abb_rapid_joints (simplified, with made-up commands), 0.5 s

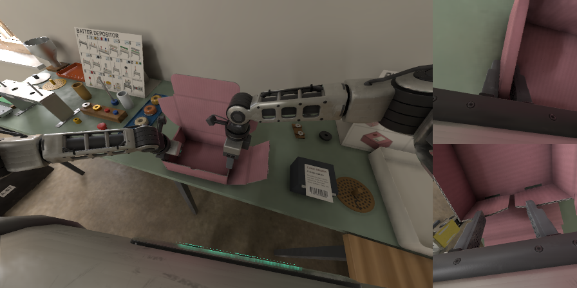R joints 85 13 -109 93 87 -70 -1, 389 -1 86, -5 1 -100, 99 -14 -5, 63. L joints 45 58 -81 114 33 -59 62, 423 229 26, 44 -6 -90, -11 -99 1, 16. Torso joints 471. Base. Head 9 54. Camera 110 11 535, 59 9 -81, 15 -99 0
T_ROB_R: MoveAbsJ [84.9,12.7,-108.7,92.7,87.1,-70.1,-1.2], v10, fine, tool0;
T_ROB_R: g_MoveTo 63.5;
T_ROB_L: MoveAbsJ [45.4,58.1,-80.6,113.5,33.0,-58.6,62.2], v10, fine, tool0;
T_ROB_L: g_MoveTo 15.7;
Set_torso [471.0];
Set_base [0.0,0.0,0.0];
Set_head [8.9,53.8];

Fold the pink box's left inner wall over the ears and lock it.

T_ROB_R: MoveAbsJ [83.7,12.3,-109.7,91.6,86.4,-69.4,-1.5], v20, fine, tool0;
T_ROB_R: g_MoveTo 65.5;
T_ROB_L: MoveAbsJ [46.2,58.2,-80.2,114.1,34.1,-60.2,61.6], v10, fine, tool0;
T_ROB_L: g_MoveTo 5.4;
Set_base [0.0,0.1,0.0];
